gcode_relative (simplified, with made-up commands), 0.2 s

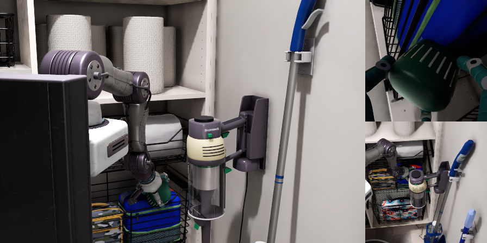R 549 -27 129, 72 -4 -69, 61 52 60, 81, tips 0 -49 124, 41 24 123, -39 22 123. Camera -744 -443 658, 95 24 -20, 25 -97 1

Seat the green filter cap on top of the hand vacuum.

G91 G1 X-8.5 Y0.5 Z7.9 A0.0 B0.0 C0.0 S65.5
